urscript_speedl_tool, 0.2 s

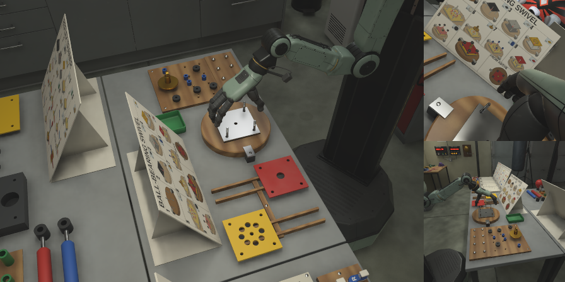R 70 976 970, -1 100 -4, -91 -3 -41, 115, tips 20 -24 142, 27 136 143, 5 136 144, -17 137 139. Base. Camera 1071, -1 75 66, 100 2 0

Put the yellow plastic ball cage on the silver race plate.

speedl(in_tool([0.165, 0.059, -0.005, 0.02, 0.00, -0.68]), a=5)
rq_move(0)
set_thumb([0.000, 0.000, 0.000])
set_index([0.000, 0.000, 0.000])
set_middle([0.000, 0.000, 0.000])
set_ring([0.000, 0.000, 0.000])
set_base([0.000, 0.000, 0.00])
